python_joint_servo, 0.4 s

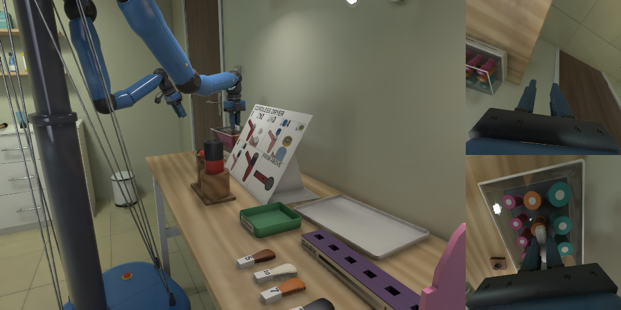R joints -15 34 63 0 -96 120, 616 -68 148, 0 0 -100, 97 -26 0, 15. L joints 7 1 116 8 -93 -8, 513 238 193, 41 -9 -91, 7 100 -7, 30. Torso joints 785. Base. Camera -310 -1094 377, 64 72 -26, 74 -67 -3
right.servo_j([-0.267, 0.597, 1.093, 0.002, -1.684, 2.097])
right.gripper.move(0.015)
left.servo_j([0.125, 0.015, 2.016, 0.145, -1.615, -0.141])
left.gripper.move(0.030)
torso.move(0.785)
base.move(0.000, 0.000, 0.000)

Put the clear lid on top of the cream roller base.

right.servo_j([-0.264, 0.597, 1.092, 0.010, -1.682, 2.095])
right.gripper.move(0.031)
